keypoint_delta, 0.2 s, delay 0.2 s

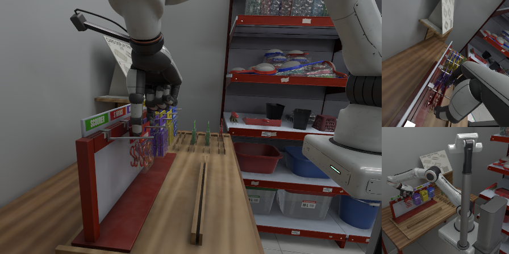R -112 123 516, -6 100 1, 12 0 99, 45, tips 22 21 177, 21 111 178, 9 64 89, -14 60 80, -31 60 73. Base. Camera 356, 1 24 97, 100 -4 0

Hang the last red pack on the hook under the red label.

R500500500499500494501500506t500496500i500504500m500499505r500499504l501498503 B500500500
